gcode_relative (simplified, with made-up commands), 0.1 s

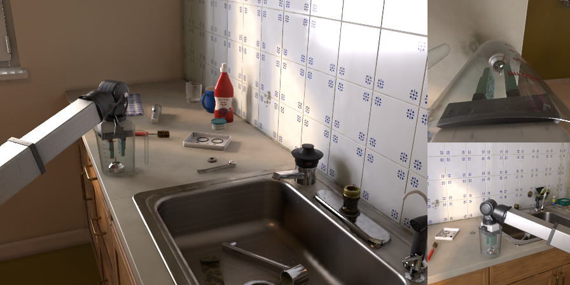R 192 834 66, -1 -7 -100, -73 -68 6, 22. Camera 813 -348 603, -24 90 -36, 97 25 0

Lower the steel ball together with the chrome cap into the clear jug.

G91 G1 X-0.6 Y-0.2 Z4.3
